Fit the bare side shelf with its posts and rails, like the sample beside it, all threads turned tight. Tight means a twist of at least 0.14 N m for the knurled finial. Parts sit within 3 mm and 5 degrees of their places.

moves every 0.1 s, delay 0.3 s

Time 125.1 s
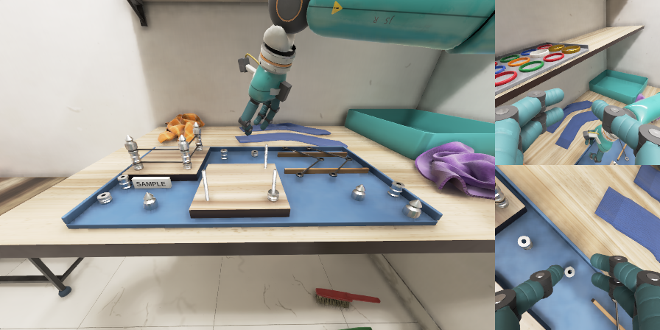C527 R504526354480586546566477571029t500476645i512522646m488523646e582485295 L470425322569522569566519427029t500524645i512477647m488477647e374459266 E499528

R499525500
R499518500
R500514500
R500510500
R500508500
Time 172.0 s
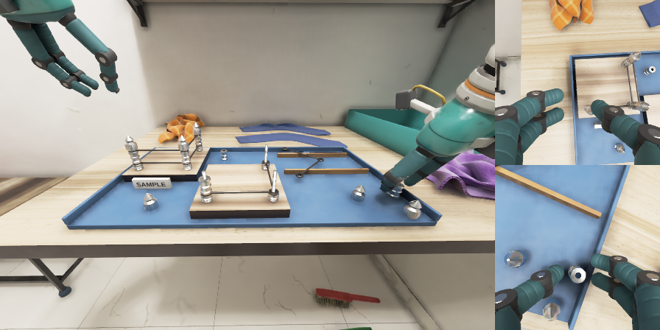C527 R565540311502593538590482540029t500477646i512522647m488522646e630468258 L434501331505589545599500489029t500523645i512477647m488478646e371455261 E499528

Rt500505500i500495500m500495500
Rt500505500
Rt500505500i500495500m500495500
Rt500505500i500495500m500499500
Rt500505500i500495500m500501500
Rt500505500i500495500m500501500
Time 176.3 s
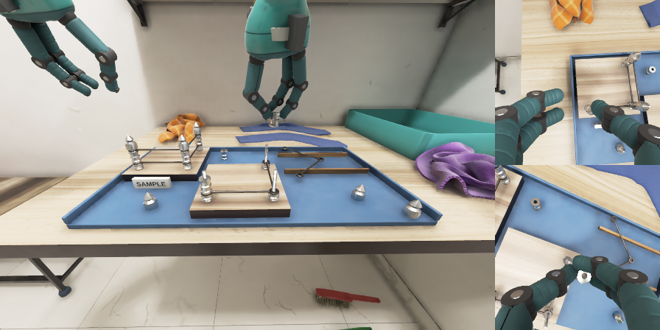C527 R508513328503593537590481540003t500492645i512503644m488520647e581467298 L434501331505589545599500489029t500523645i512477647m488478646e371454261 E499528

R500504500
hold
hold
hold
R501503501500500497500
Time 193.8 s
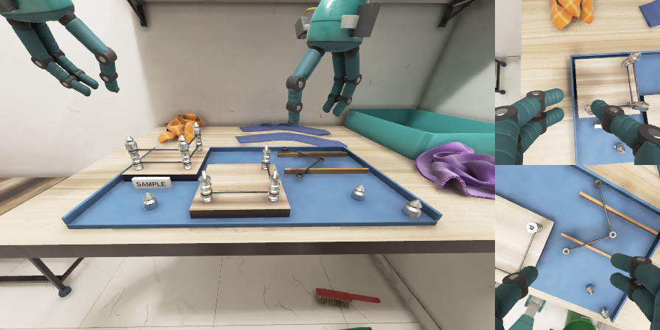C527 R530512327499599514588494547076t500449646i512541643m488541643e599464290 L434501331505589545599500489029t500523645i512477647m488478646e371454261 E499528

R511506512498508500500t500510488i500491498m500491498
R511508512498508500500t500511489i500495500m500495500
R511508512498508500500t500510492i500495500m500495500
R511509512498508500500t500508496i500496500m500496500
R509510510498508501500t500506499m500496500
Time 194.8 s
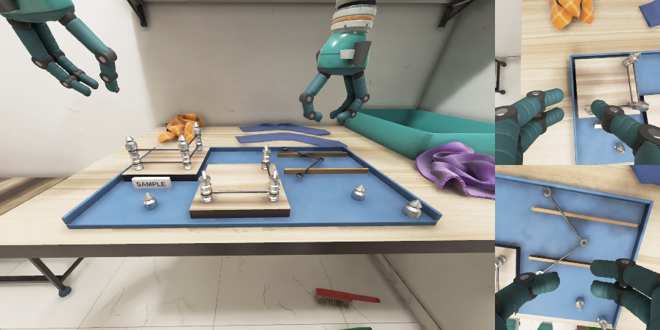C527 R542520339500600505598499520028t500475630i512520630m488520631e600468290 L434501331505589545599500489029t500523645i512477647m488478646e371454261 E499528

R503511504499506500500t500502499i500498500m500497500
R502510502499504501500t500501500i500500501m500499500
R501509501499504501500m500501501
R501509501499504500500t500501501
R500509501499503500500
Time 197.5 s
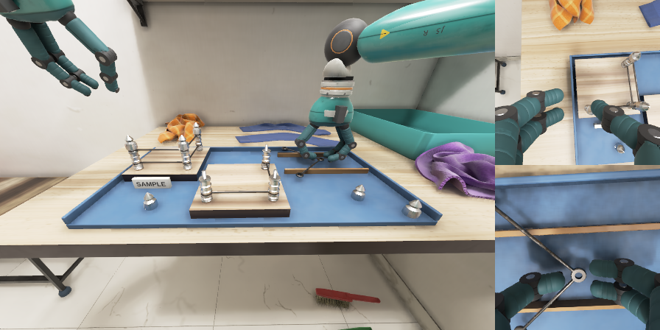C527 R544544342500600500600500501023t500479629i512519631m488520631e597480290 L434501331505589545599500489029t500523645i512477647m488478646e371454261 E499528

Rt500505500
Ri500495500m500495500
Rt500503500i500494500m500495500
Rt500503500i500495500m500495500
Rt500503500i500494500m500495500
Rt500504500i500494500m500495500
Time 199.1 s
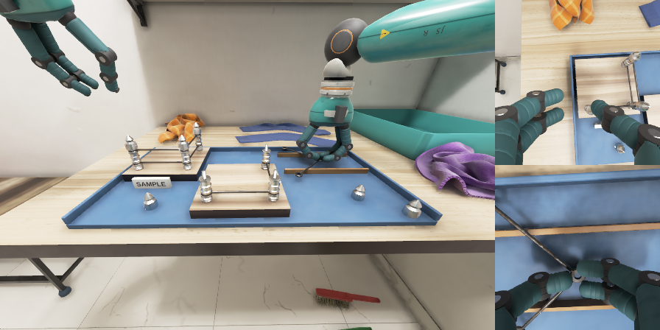C527 R544544342500600500600500501005t500487630i512508631m488509631e597479290 L434501331505589545599500489029t500523645i512477647m488478646e371454261 E499528

R500484500
hold
hold
hold
R499493500
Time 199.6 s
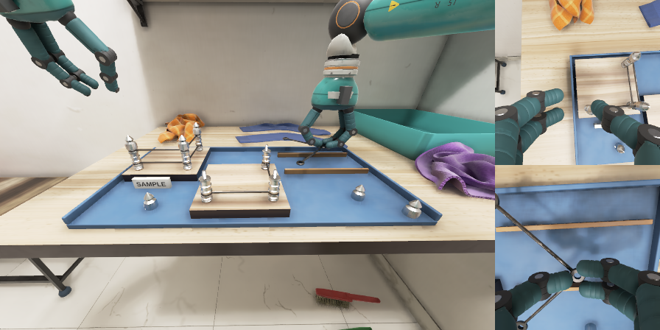C527 R544536342500600500600500501004t500487631i512507631m488509631e598476290 L434501331505589545599500489029t500523645i512477647m488478646e371454261 E499528

R499486500500502500500
R498479498501507501500
R495475493501511501500
R487472485500515501500
R478472476500518502500
R470479467500518502500
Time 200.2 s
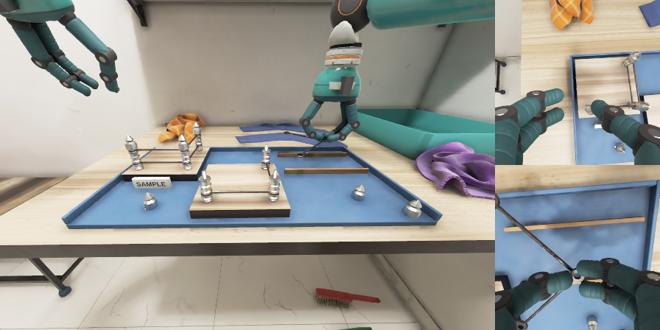C527 R544530342499600500600501496004t500487631i512507631m488509631e598473290 L434501331505589545599500489029t500523645i512477647m488478646e371454261 E499528

R466486462500516502500
R464492460500515502500
R464496460500515502500
R464499460500515501500
R465502461500514501500
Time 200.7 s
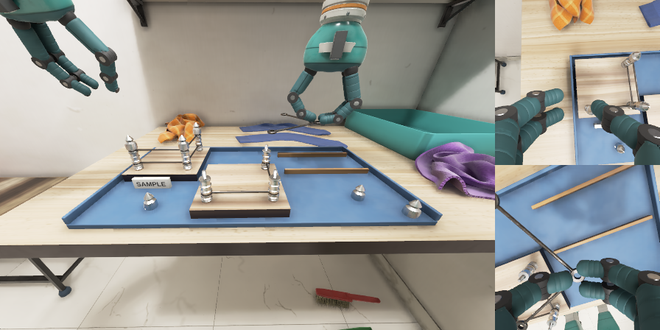C527 R531518328497600502594503467004t500487631i512507631m488509631e598469291 L434501331505589545599500489029t500523645i512477647m488478646e371454261 E499528

R471506468500515502500
R478511475500515502500
R487514485500512502500
R495514494499508501500
R499512499499504501500
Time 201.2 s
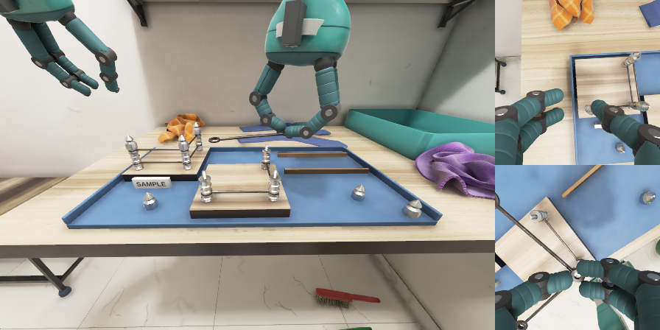C527 R512518307495600504581506442004t500487631i512507631m488509631e589472295 L434501331505589545599500489029t500523645i512477647m488478646e371454261 E499528

R500509500
hold
hold
hold
R501503500501501500500
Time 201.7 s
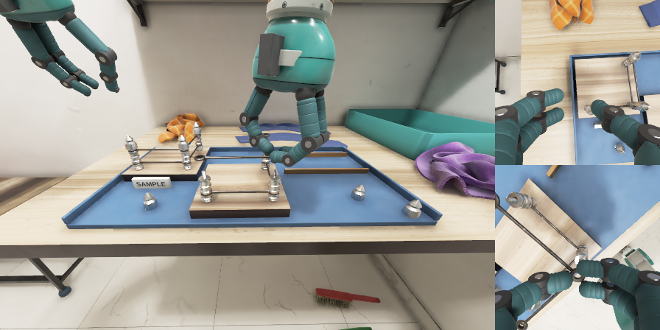C527 R509525303494600504573507432004t500487631i512507631m488509631e586476296 L434501331505589545599500489029t500523645i512477647m488478646e371454261 E499528

R501505500
R501506500501500500500
R501505500501500501500
R501505500
R501505500
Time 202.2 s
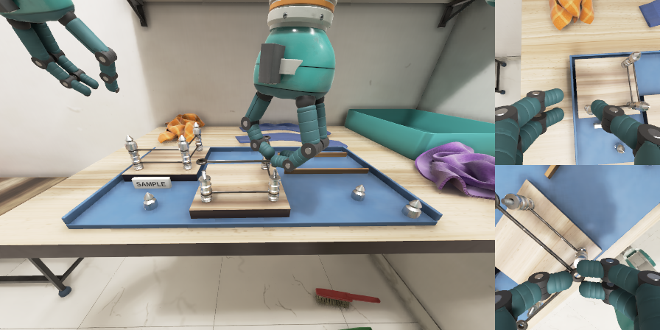C527 R509526303494600505572508431004t500487631i512507631m488509631e587477295 L434501331505589545599500489029t500523645i512477647m488478646e371454261 E499528

R500505500
R500503500
R500503500
R500503500
R500504500
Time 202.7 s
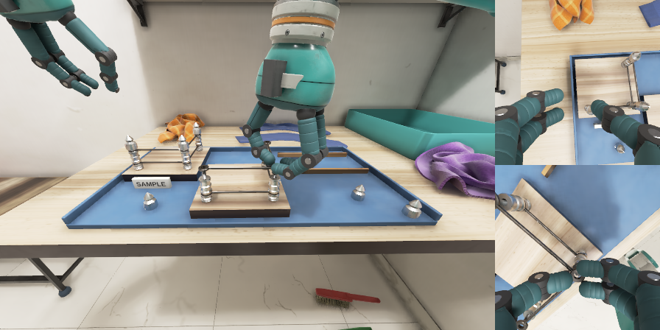C527 R509529303493600506572509432004t500487631i512507631m488509631e588479295 L434501331505589545599500489029t500523645i512477647m488478646e371454261 E499528

R500505500
R500505500
R500504500
R500503500
R500502500
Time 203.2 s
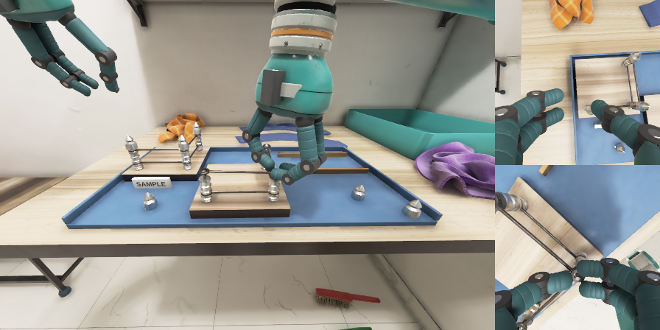C527 R510531303493600506572509432004t500487631i512507632m488509631e588480294 L434501331505589545599500489029t500523645i512477647m488478646e371454261 E499528

hold
hold
R500501500t500506495i500496497m500496497 L511501489496500501500
R500502500t500499498i500503498m500503498 L524502476492501501500
Rt500492500i500511499m500511500 L533503468489501501500
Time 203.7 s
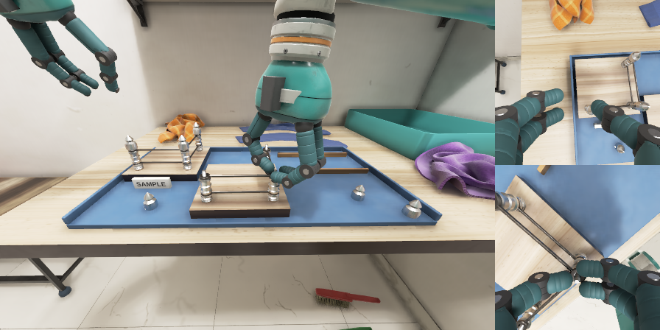C527 R510532303493600506572509432004t500487631i512507631m488508631e588481294 L434501331505589545599500489029t500523645i512477647m488478646e371454261 E499528

Rt500490500i500514500m500512500 L536506464487501501500
R500499500t500491500i500513501m500512501 L537512463486502502500
L535520465484502502500
Rt500498500 L528530473484502502500
R500499500m500501500 L519538482485502502500e519519519
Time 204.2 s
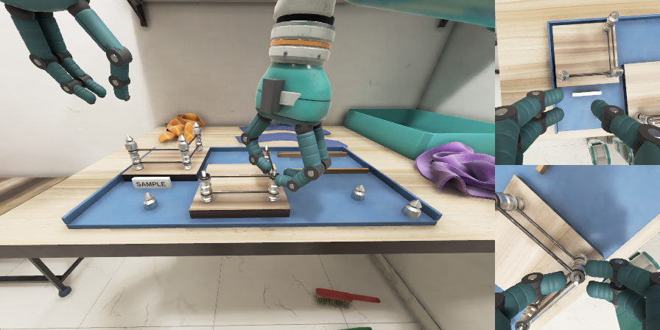C527 R510533303493600506572509431021t500479630i512517630m488518630e588481294 L449504316504596529599500487029t500523645i512477647m488478646e377456270 E499528

R500493500 L510537490487501501500
R500486500 L504530496491501501500
R500479500501498499500 L501521499
R501473500502496498500 L500514500499500500500
R504464502505492497500
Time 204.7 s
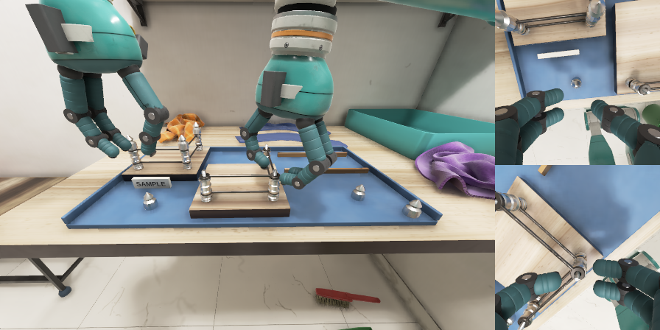C527 R510530303493600506572509432030t500476630i512523631m488523631e588480294 L460521304500600502599500484029t500523645i512477647m488478646e388465281 E499528

R509459504507487496500 L500502500
R519458509508483495500 L500500500
R531464514509482494500
R540475518509483494500e535478483
R545486521509484495500
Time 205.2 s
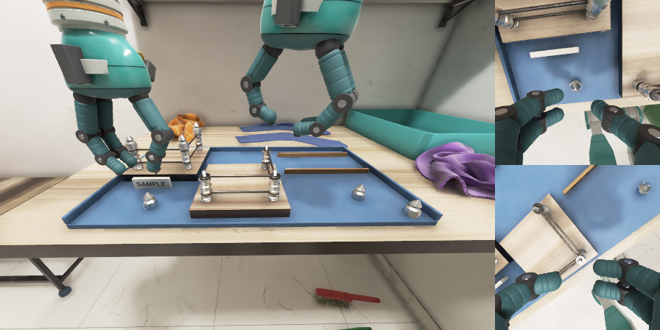C527 R513512304496599514583511445030t500476630i512523631m488523631e588469296 L460526304500600500599500484029t500523645i512477647m488478646e389468282 E499528

R548494523508484495500
R549499524508485495500
R549499524508486495500
R549499523508486495500
R549499524508486495500
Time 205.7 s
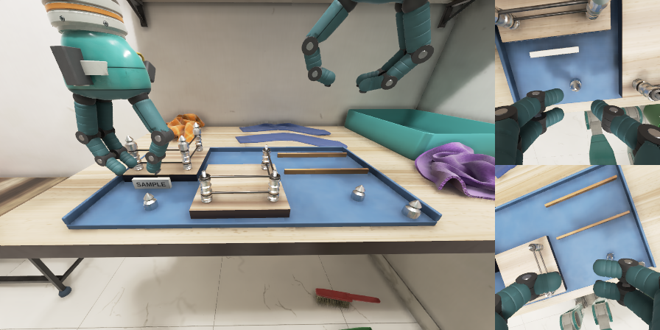C527 R536502316499596529596509475030t500476630i512523631m488523631e606460286 L460526304500600500599500484029t500523645i512477647m488478646e388469282 E499528

R548500523507486496500
R543500520506488496500
R534500516505490496500
R518499509504494498500
R506499503
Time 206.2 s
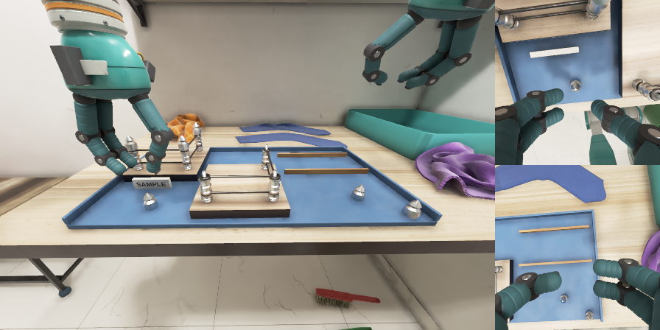C527 R562502329497591542600503502030t500476630i512523631m488523631e625457265 L460526304500600500599500484029t500523645i512477647m488478646e388469282 E499528

hold
hold
L500513500
L500526500
L500529500
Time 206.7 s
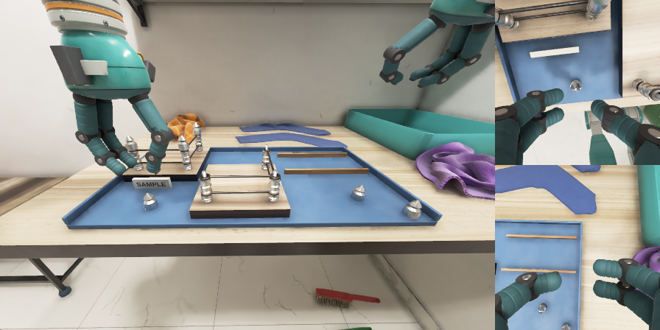C527 R569502332496589546600500509030t500476630i512523631m488523631e629455258 L460526304500600500599500484029t500523645i512477647m488478646e388469282 E499528

L500525500
L500520500
L500514500
L500510500
L500508500
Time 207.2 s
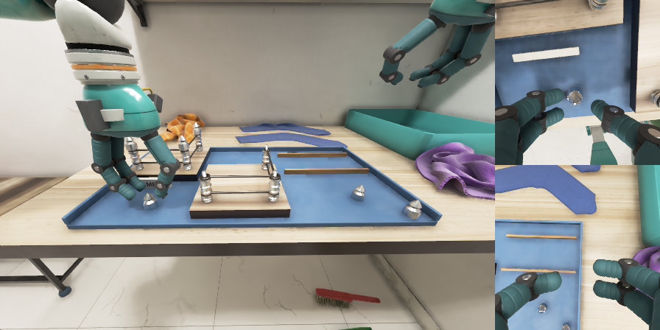C527 R569502332496589546600500509030t500476630i512523631m488523631e629455258 L460538304500600500599500484029t500523645i512477647m488478646e389475281 E499528

L500505500
hold
hold
hold
Lt500495500i500505500m500505500
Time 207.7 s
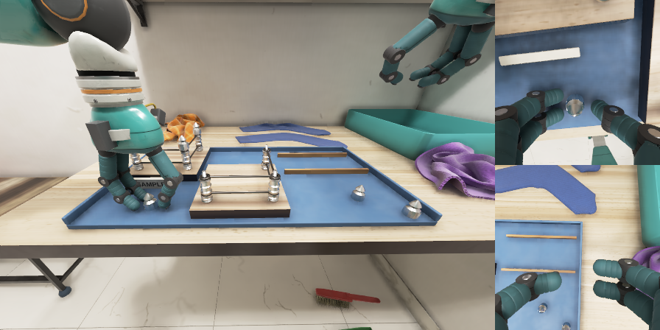C527 R569502332496589546600500509030t500476630i512523631m488523631e629455258 L460543304500600500599500484029t500523645i512477647m488478646e389478281 E499528

hold
Lt500495500i500505500
Lt500495500i500505500m500505500
Lt500495500i500505500m500505500
Lt500495500i500505500m500505500
Lt500495500i500505500m500505500
Lt500501500i500501500m500505500
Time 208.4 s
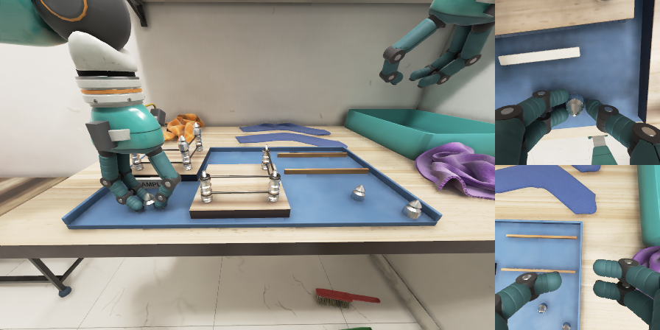C527 R569502332496589546600500509030t500476630i512523631m488523631e629455258 L460543304500600500599500484016t500517645i512483647m488484647e389478281 E499528

Lt500496498i500504499m500503499
Lt500490496i500507497m500506497
Lt500487495i500508497m500506497
Lt500491496i500506497m500505497
L500497500t500491496i500507497m500507497
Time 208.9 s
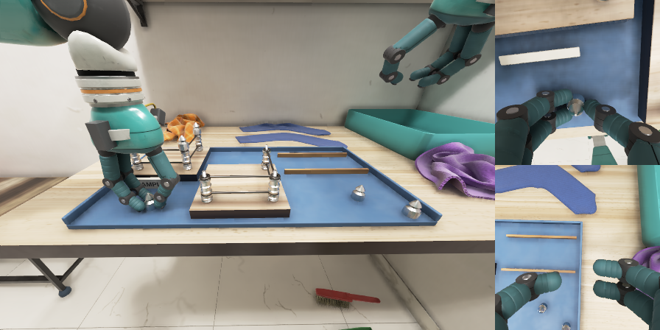C527 R569502332496589546600500509030t500476630i512523631m488523631e629455258 L460543304500600500599500484011t500515646i512486647m488488647e389478281 E499528

L500492500i500508497
L500484500
L501478500
L501480500t500491496
L500490500t500490496i500509497m500508497
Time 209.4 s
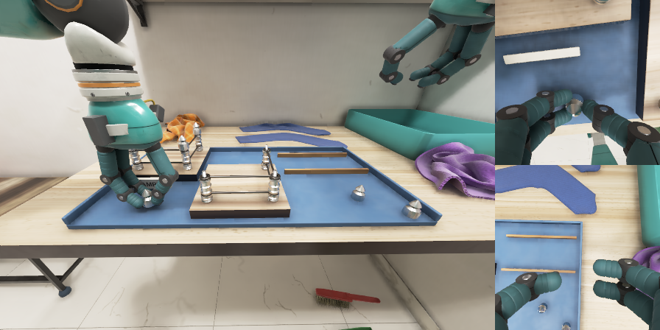C527 R569502332496589546600500509030t500476630i512523631m488523631e629455258 L460540304500600500599500484009t500513645i512486646m488487646e389477281 E499528

hold
hold
hold
Rt500495506i500506506m500506506
Rt500480515i500522515m500522515
Rt500461516i500540516m500540516
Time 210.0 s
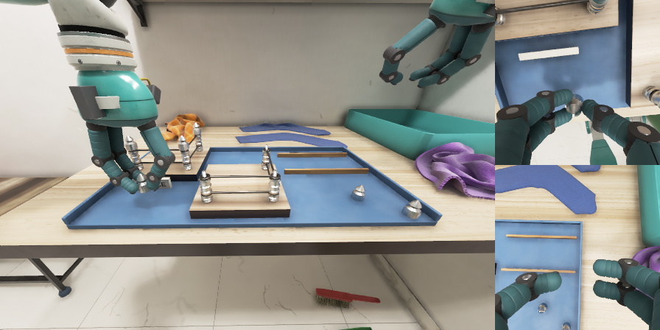C527 R569502332496589546600500509030t500476630i512523631m488523631e629455258 L460534304500600500599500484009t500513645i512487647m488487646e389473282 E499528

Rt500457509i500544509m500544509
Rt500469502
Rt500483499
Rt500493499i500505499m500505499
hold
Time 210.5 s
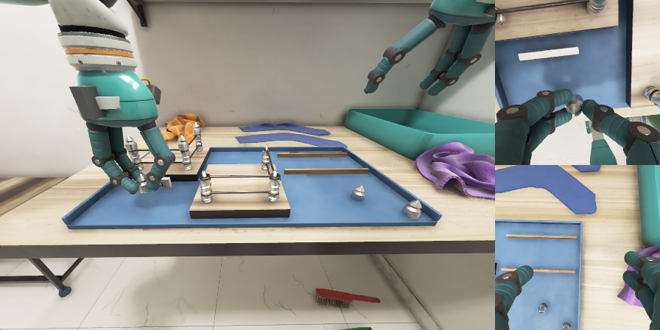C527 R569502332496589546600500509112t500436647i512565648m488565648e629455258 L460534304500600500599500484009t500513645i512487647m488487646e389473282 E499528

Rt500504500i500496500m500495500 L500499500
Rt500512500i500488500m500488500 L500493500500495500500
Ri500488500m500488500 L500486500500487500500t500489496i500510496m500509497
Rt500510499i500489499m500489499 L501483500500472500500e501489502
Rt500507499i500489500m500489500 L503482500500457500500
R500500500t500506500i500488500m500488500 L506482500500450500500t500488495i500511496
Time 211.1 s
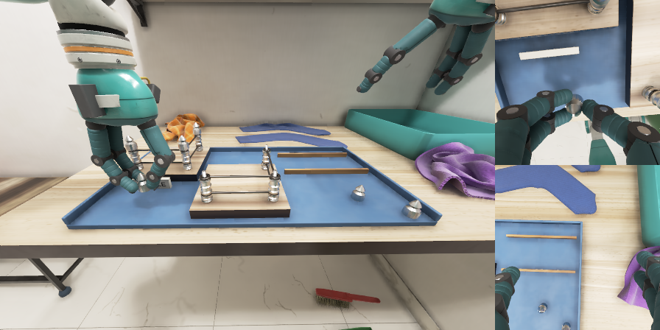C527 R569502332496589546600500509121t500430646i512569647m488568647e629455258 L460533304500600500599500487009t500513645i512487647m488487646e389473282 E499528

Rt500506500i500488500m500487500 L508484500500449500500
Rt500506500i500488500m500488500 L510486500500448500500
Rt500508500i500488500m500488500 L513488500500449500500
Rt500508500i500488500m500488500 L515490500500449500500e513495510
Rt500509500i500488500m500488500e499497500 L518491500500448500500e515495511
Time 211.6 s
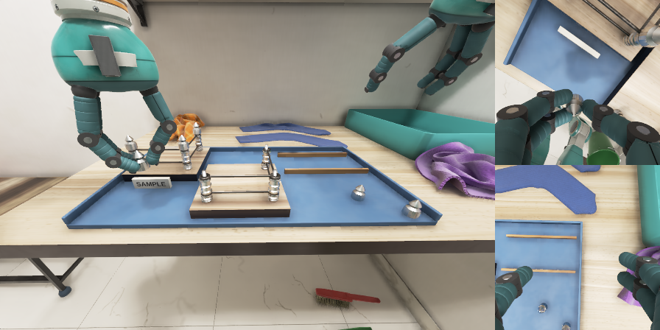C527 R569502332496589546600500509090t500443646i512550647m488550647e629455258 L462523304500600500581500559008t500513645i512487646m488488646e390469284 E499528

R500500500t500509500i500488500m500488500 L521492499499448500500e519497512
Rt500509500i500488500m500488500 L524493499500448500500
Rt500509500i500488500m500488500 L525496499500448500500
Rt500511500i500495500m500495500 L523498500500449500500
Rt500512500i500495500m500495500 L518500500500449500500
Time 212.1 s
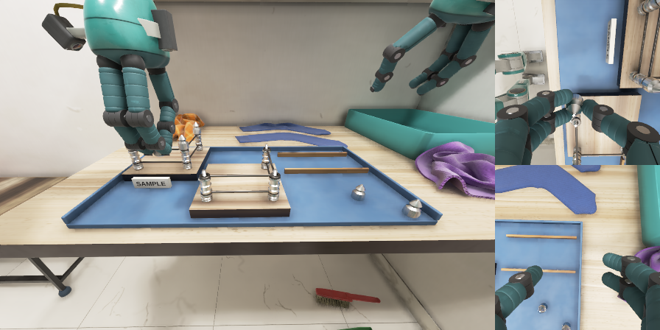C527 R569501332496589546600500509061t500455646i512533647m488533647e629454258 L471517304500600500497500600008t500513645i512487646m488488646e398466289 E499528

Rt500512500i500497500m500498500 L513502499500450500500
Rt500506500i500499500m500499500 L507506499500458500500
Rt500503499i500495499m500496499 L503508500500470500500
Rt500504500i500499500m500499500 L501509500500483500500
Rt500504499i500498499m500498499 L500508500
